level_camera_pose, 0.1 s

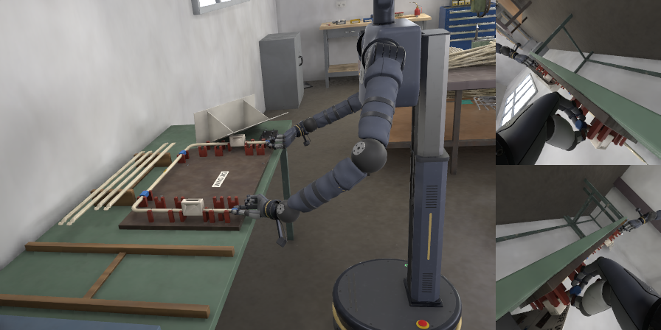R 25 709 2022, -98 0 21, -19 34 -92, 11, tips 15 32 124, 24 59 125, 6 58 125, -10 41 63, -21 39 57. L -118 708 1347, -98 0 21, -20 -34 -92, 12, tips 15 -33 124, 24 -60 126, 6 -60 125, -10 -40 63, -21 -39 57. Base. Camera 1562, -4 37 93, 99 11 0
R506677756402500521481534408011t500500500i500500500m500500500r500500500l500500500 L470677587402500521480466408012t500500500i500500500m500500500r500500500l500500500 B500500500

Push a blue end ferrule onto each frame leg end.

R506677756402500521481534408000t501511496i499494499m500494497r500500497l501501498 L470677587402500521481466408000t500492498i499506498m500504498r500500498l500500498
